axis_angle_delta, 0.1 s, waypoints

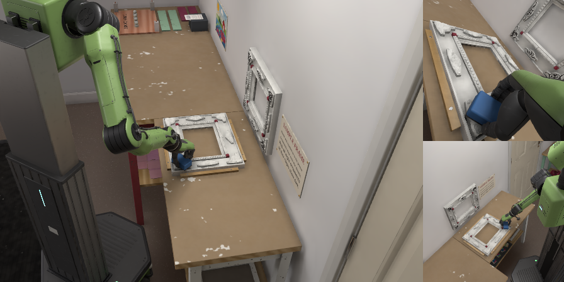R 236 -351 52, 0 0 -100, 97 -23 0, 38, tips 15 20 124, 23 73 125, 7 73 125, -11 43 56. Base. Camera -795 -984 1171, 69 34 -64, 47 -88 3

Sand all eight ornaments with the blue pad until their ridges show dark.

position: 0.3 3.3 -0.2; rotation: 0.04 0.06 1.00 1.8; gripper: 2.4; thumb: 0.5 4.6 -2.0; index: -0.3 -2.5 -0.7; middle: -0.1 -2.4 -1.0; ring: 0.0 0.0 0.0
base: 0.0 0.0 0.0
